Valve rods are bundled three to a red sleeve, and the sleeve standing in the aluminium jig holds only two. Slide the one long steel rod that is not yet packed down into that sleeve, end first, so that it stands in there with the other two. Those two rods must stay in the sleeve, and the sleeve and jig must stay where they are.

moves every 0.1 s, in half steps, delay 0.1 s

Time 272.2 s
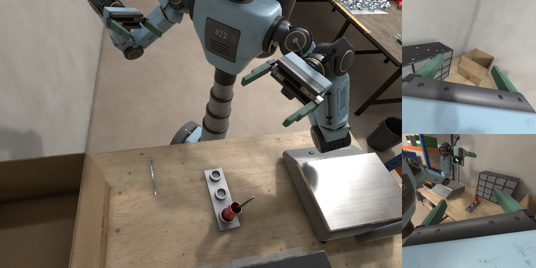C555 R467589401573507432437468429110e430650476 L537573322419507442441492580110e616634347

hold
L498498508504502500500
L491494522510506498496
L484492537518508495500
L480490549526512495500
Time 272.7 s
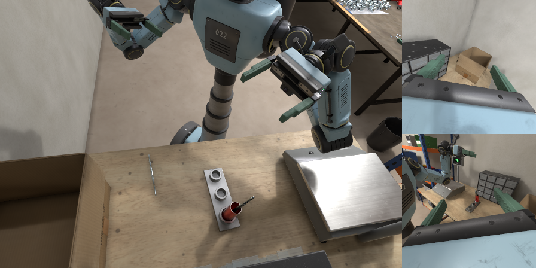C555 R467589401573507432437468429110e430650476 L535572325418511444444488582106e615632346

L476488559530514493500
L471490565532514491496
L469492567532514489500
L467494569532516489500
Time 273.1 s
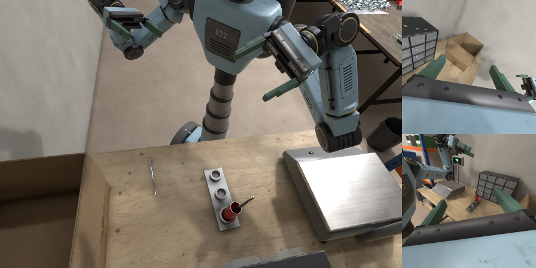C555 R467589401573507432437468429110e430650476 L530570339414527457451472582102e610619338

L465498569533516487500e459440478
L463502569533514485496e469438483
L463508569531512483500e470436489
L459512568531512481500e466442491
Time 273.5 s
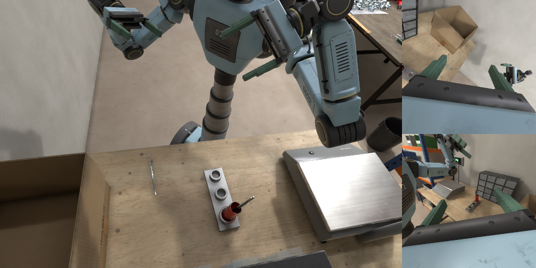C555 R467589401573507432437468429110e430650476 L521570356415547478455456578098e599602333

L451522568529510479500
L445534566527508477496e440462496
L440550560523506473500e444464500
L438564550517500471500
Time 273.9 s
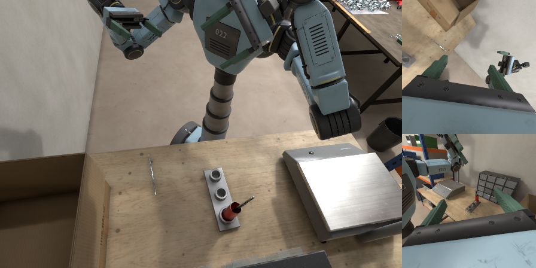C555 R467589401573507432437468429110e430650476 L511576369423563493452449572094e590594332

L439578536511494472500
L439584522505488474497e440492508
L444592508499484474500e452488508
L448594496493480478500
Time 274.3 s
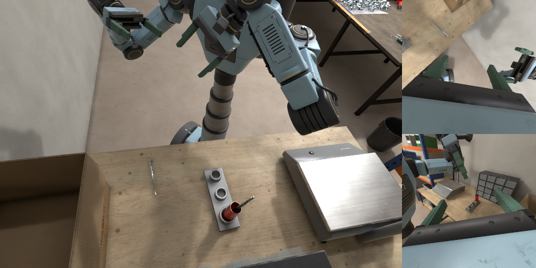C555 R467589401573507432437468429110e430650476 L498594376439579494438457565091e575591333

L452594488491478480500e447508512
L453594480489474482496e453498512
L457594474487472483500e453500514
L461594470485472485500e451510516
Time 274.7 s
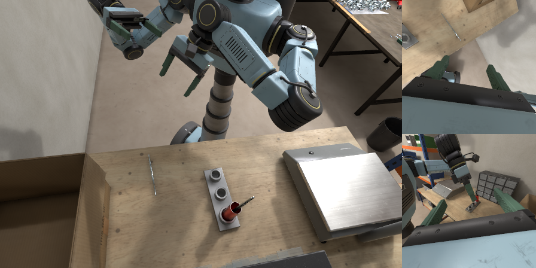C555 R467589401573507432437468429110e430650476 L487615373455586478421472555087e564591336

L461594466485470485500e447506520
L463592464483468487496e447502522
L465590463482468491500e445514526
L470588461482468491500
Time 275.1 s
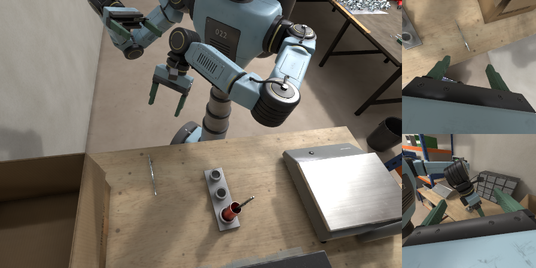C555 R467589401573507432437468429110e430650476 L478639366474586457407489534083e550593341

L472586461482468491500
L472586461482468493496
L472582461482468495500
L474580461482466495500
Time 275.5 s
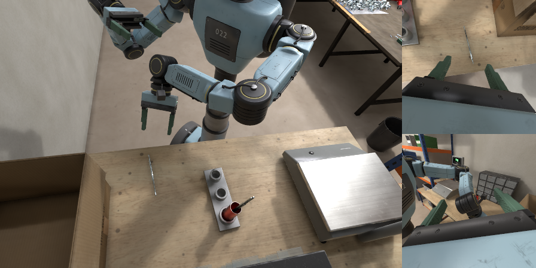C555 R467589401573507432437468429110e430650477 L472655358489581443401497514079e541600347

L477574463484470497500
L481564467486474499496
L485548475490480500500
L489534484494486500500
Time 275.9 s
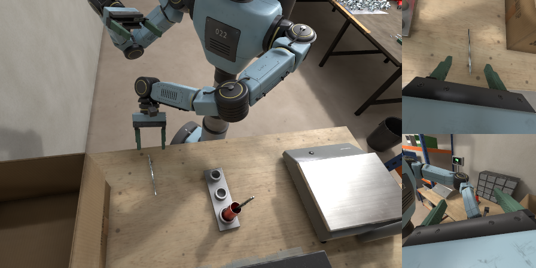C555 R467589401573507432437468429110e430650477 L467672350506574433400500491075e530611358

L494518492496492500500
L498508498
hold
hold
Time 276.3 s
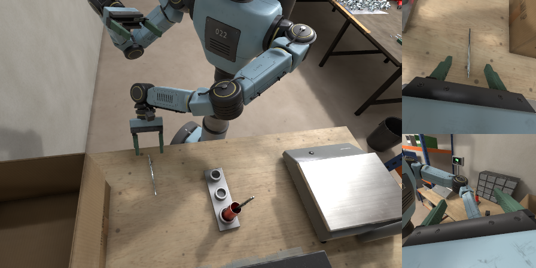C555 R467589401573507432437468429110e430650477 L466674349509573432401500487075e528613361

L500502498500500500484
L500512488500502500500
L499524478502504500471
L499536472502504500500
L499544474500504500481
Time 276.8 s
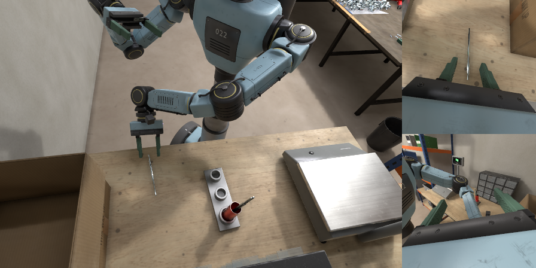C555 R467589401573507432437468429110e430650477 L466678346508573432401500489043e529615360

L499538484
L498526494500502500500
L498512498
hold
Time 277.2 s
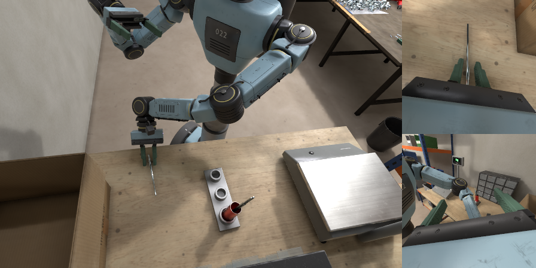C555 R467589401573507432437468429110e430650477 L465685343507573432400500490026e529618361

L500500500
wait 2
L500502500
L500506500
L500510500
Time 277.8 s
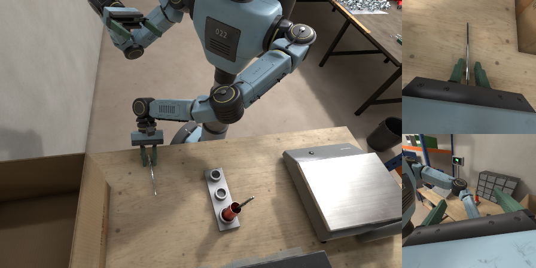C555 R467589401573507432437468429110e430650477 L465686343507573432400500490026e529618361

L500510500
L500500500
hold
hold
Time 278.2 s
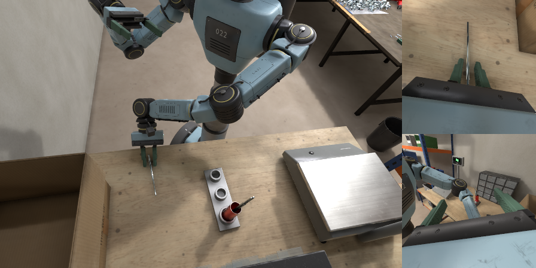C555 R467589401573507432437468429110e430650477 L465686343507573432400500490026e529619362

hold
hold
hold
L500500500500500500474
hold
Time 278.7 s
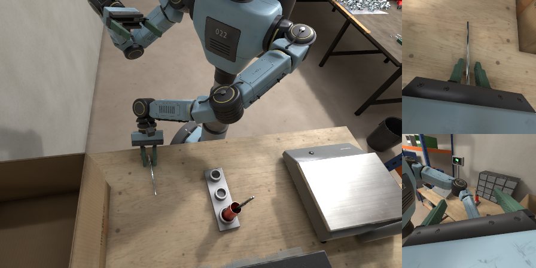C555 R467589401573507432437468429110e430650477 L465686343507573432400500490026e529619362

hold
hold
hold
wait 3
L504486498502504494500
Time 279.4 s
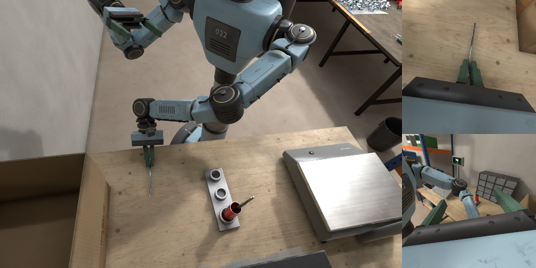C555 R467589401573507432437468429110e430650477 L465686343507573432400500490007e529619362

L506470498504510488500
L510462496505516484500
L516464497505520478500
L518466493507522474500
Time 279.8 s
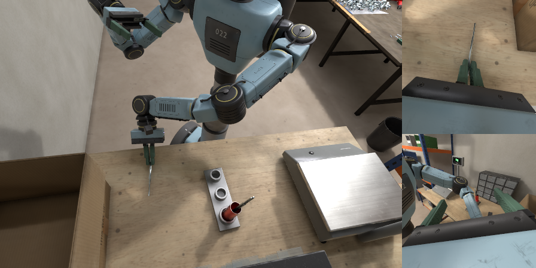C555 R467589401573507432437468429110e430650477 L467681342507574433400508498007e531615359

L520468491507522474500
L524468489507524472500
L526470491509524472500
L528470489509524474500
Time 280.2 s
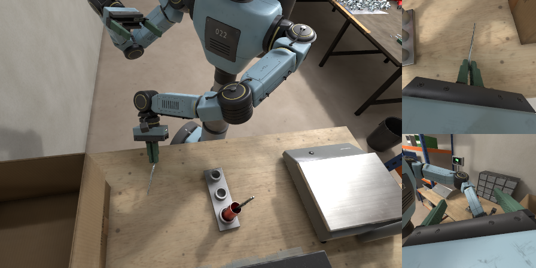C555 R467589401573507432437468429110e430650477 L471674340510576435405527517007e534608354

L531470487507524474500
L533468487507524474500
L535468487507524474500
L535470485507524474500
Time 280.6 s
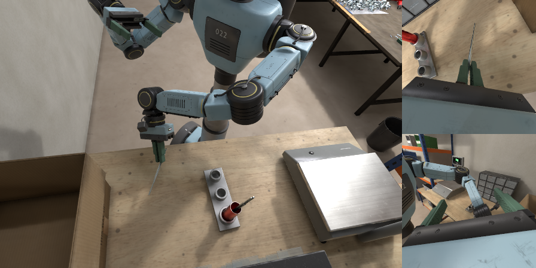C555 R467589401573507432437468429110e430650477 L478667338512577438417543537007e539601348

L537470483507524474500
L539468484509524474500
L541468484509524474500
L543470484507524474500
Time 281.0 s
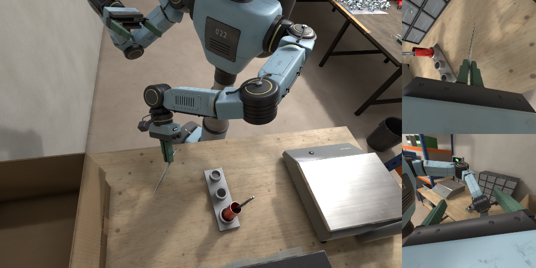C555 R467589401573507432437468429110e430650477 L486660334515578439435554554007e546595344

L545470482507524474500
L545468482507524474500
L545468482509526474500
L545468482507526474500
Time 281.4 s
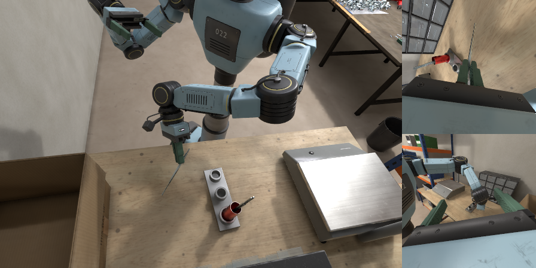C555 R467589401573507432437468429110e430650477 L497652330518578440462562569007e556586339

L547470480507524476500
L547470480507524476500
L547470480507526474500
L547470480507526474500
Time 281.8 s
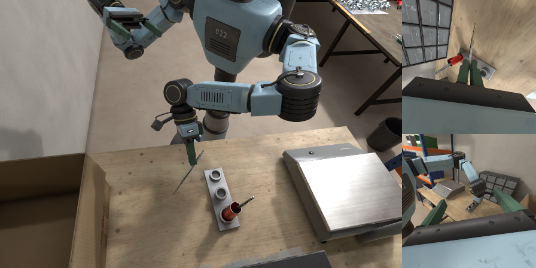C555 R467589401573507432437468429110e430650477 L506647325520578440485563576007e564582337

L547470482509526476500
L547472482509526476500
L547472480507526474500
L545474480505526474500
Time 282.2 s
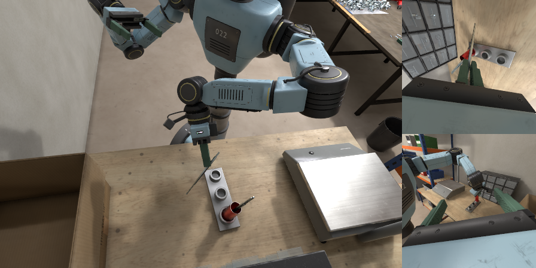C555 R467589401573507432437468429110e430650477 L516640321522577440513559580007e574576335

L543474482507526476500
L541474482507526476500
L541476484507526476500
L537478485505526476500
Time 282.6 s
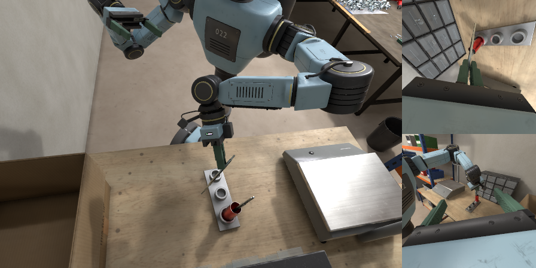C555 R467589401573507432437468429110e430650477 L526634316523576439539550577007e584572335

L535478485505526476500
L531482485505526474500
L527482487505528476500e528480509
L522484489505528476500e522482509
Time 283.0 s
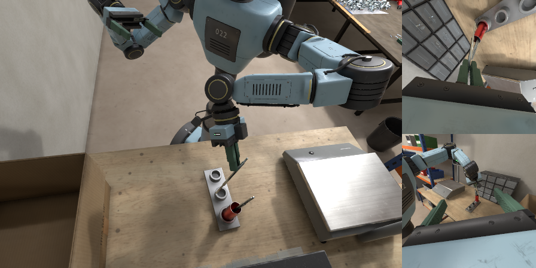C555 R467589401573507432437468429110e430650476 L534629313524573436566536566007e593568337

L518488493505526476500
L512492494505524478500
L506492496503520482500
L502496498502514488500
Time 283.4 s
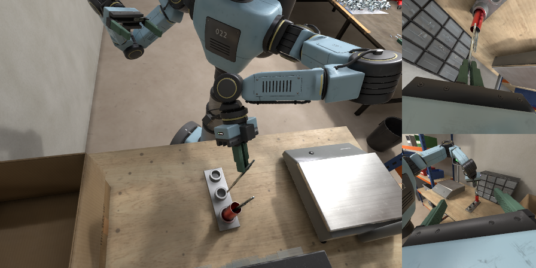C555 R467589401573507432437468429110e430650477 L537627311523572434581524554007e596567338

L500498500500508492500
L500498500500504496500
hold
L500500500
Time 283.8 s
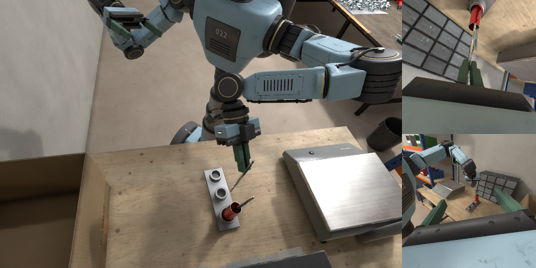C555 R467589401573507432437468429110e430650477 L538626311523570433586517548007e597566338

hold
hold
L504500492
L511502482502500500500
L517506473504502502500
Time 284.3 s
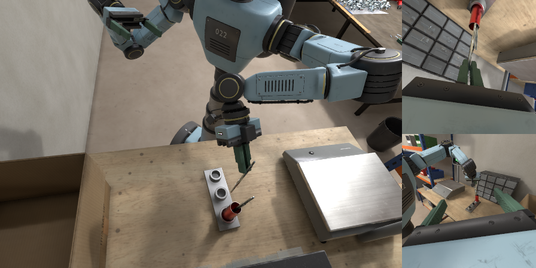C555 R467589401573507432437468429110e430650477 L538626310523571433586517548007e597566338

L519510469504502502500
L517520469504502502500
L513528471504500502500
L505538480504500500500
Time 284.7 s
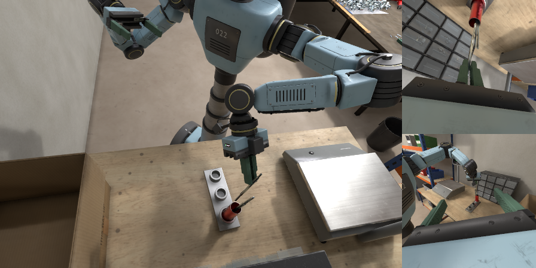C555 R467589401573507432437468429110e430650477 L542630303521573435586517547007e603569338

L496544490
L492544496
L492544500
L492546500
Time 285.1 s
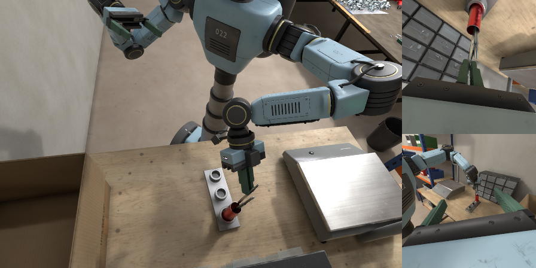C555 R467589401573507432437468429110e430650477 L541639301521574436586516548007e601573336

L492546500
L492540500
L494534500
L496524500
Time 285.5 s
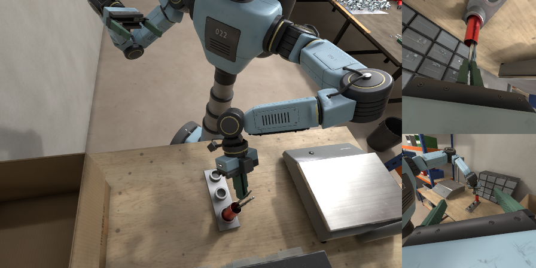C555 R467589401573507432437468429110e430650477 L539650301521574437586516548007e597578334

L496514500
L498508500
hold
hold
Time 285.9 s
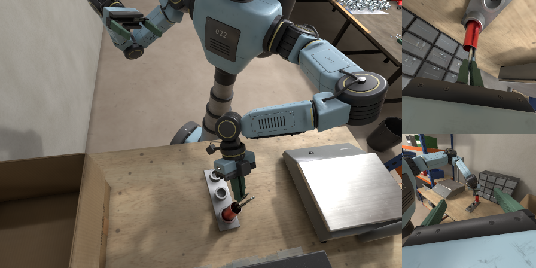C555 R467589401573507432437468429110e430650477 L539652301521574437586516548007e596580334

hold
L500500502496500500500e496496500
L500500504490500500500e492496500
L500502504488498500500e488498500
L500504504490498500500
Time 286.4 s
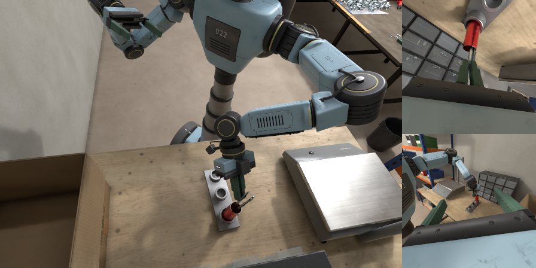C555 R467589401573507432437468429110e430650477 L539652301521571433586519547007e594579334

L500506502494498500500
L500508502
L500510500
L498510500
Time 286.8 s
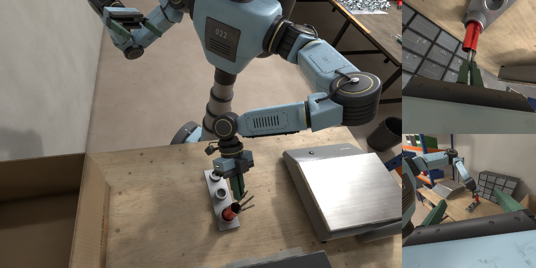C555 R467589401573507432437468429110e430650476 L539654302522569431586520548007e593580334

L498510500
L498510500e498512498
L498510500e504522496
L498510500e504522496
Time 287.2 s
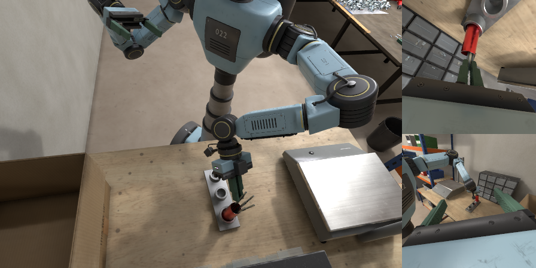C555 R467589401573507432437468429110e430650476 L538656302522569431586520548007e593583333

L500500500e500498500
hold
hold
hold
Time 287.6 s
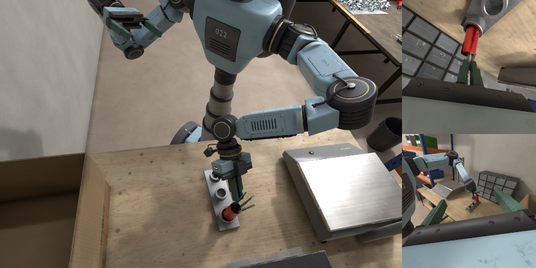C555 R467589401573507432437468429110e430650477 L538656302522569431586520548007e593583333

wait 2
L500500500500500500510
L500500500500500500506
hold
L498494508
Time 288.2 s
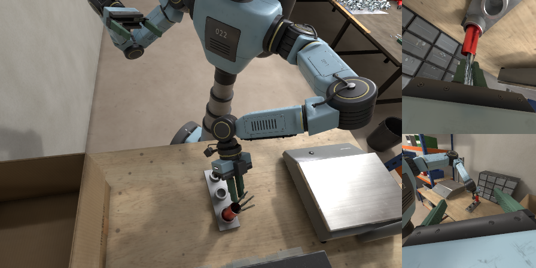C555 R467589401573507432437468429110e430650477 L538656302522569431586520548013e593583333

L491484522
L482466543
L475452565500500500522
L469444577
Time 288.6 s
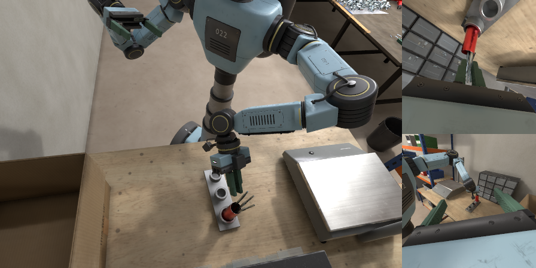C555 R467589401573507432437468429110e430650477 L537652307522569431586520547013e591581333

L469440579500500500540
L475450567
L480462551e468466511
L489480530e476472511
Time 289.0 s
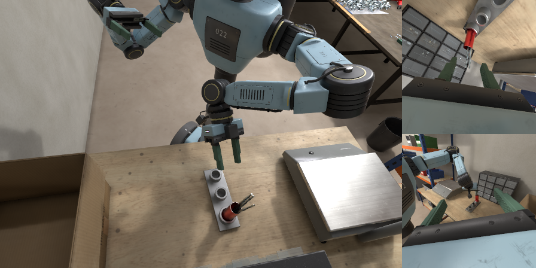C555 R467589401573507432437468429110e430650477 L530639324521569431586520547059e582572335

L496492510
hold
hold
hold
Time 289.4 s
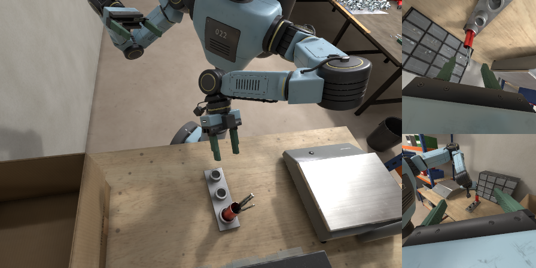C555 R467589401573507432437468429110e430650476 L529637327522569431586520547059e581571336

hold
hold
hold
hold
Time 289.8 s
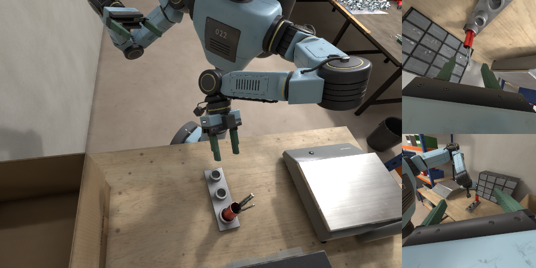C555 R467589401573507432437468429110e430650476 L529637327522569431586520547059e581571336

hold
hold
hold
hold
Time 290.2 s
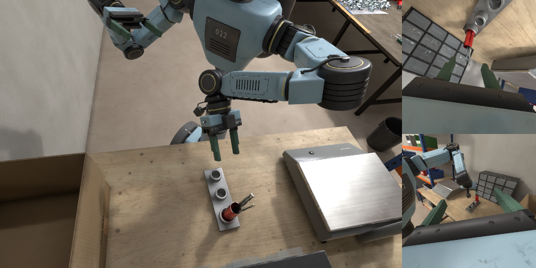C555 R467589401573507432437468429110e430650476 L529637327522569431586520547059e581571336

done
